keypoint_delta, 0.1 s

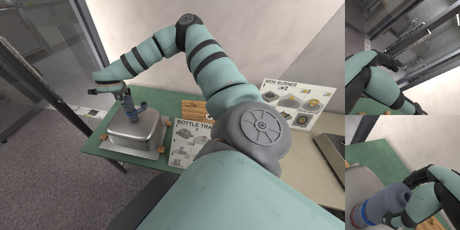R -217 406 419, -1 100 -1, 0 1 100, 52, tips 14 7 104, 17 72 105, 3 72 105. L -436 277 136, 32 -10 94, 90 -27 -33, 81, tips 13 10 103, 18 -89 104, 3 -89 105. Base. Head -46 49. Camera 709, 3 78 63, 100 -4 0

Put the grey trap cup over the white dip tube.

R501500501500501516500501486t500519498i499488499m500493499 L500500500500500500500500500 B500500500 E500500
